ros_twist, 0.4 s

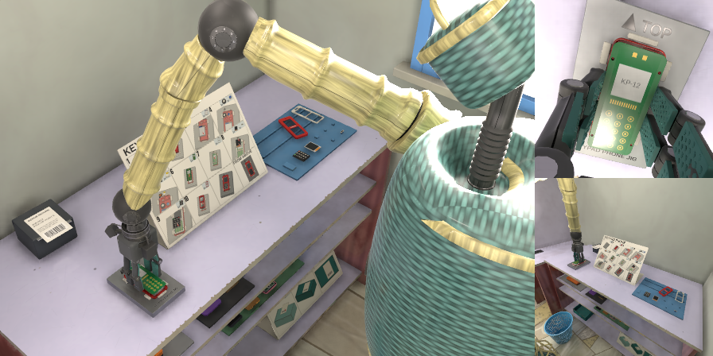R 748 -54 50, 0 1 -100, -33 -94 -1, 46. Camera 111 826 1264, 26 -71 -65, -94 -34 1

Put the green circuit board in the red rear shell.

twist: {linear: {x: 0.002, y: 0.000, z: -0.007}, angular: {x: 0.00, y: 0.00, z: 0.00}}
gripper: {position: 0.044}
